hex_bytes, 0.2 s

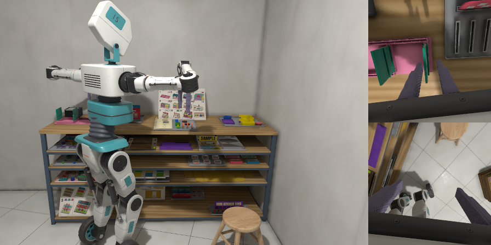R 6 325 1567, 0 100 0, 35 0 -94, 128. L -734 418 2071, 0 100 0, 99 0 14, 34. Base. Camera 565, 1 26 97, 100 -2 0

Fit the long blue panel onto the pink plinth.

8008008008008008000008C18FE7EC7FE7E464CBBD800800800
